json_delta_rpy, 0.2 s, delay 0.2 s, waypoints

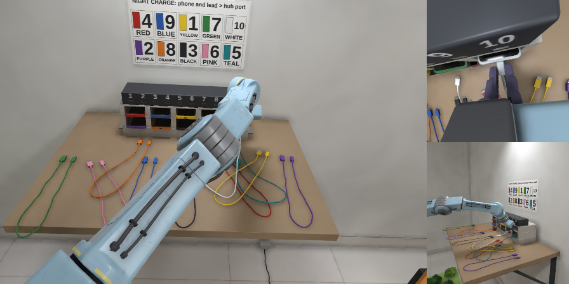R 879 -23 105, 55 22 -80, 36 -93 -1, 11. Camera 15 -242 609, 78 27 -56, 36 -93 5

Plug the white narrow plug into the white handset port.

{"arm": {"position": {"x": 2.0, "y": 1.4, "z": 0.0}, "rotation": {"roll": 0.2, "pitch": -1.2, "yaw": 0.2}, "grip": 0.30}}
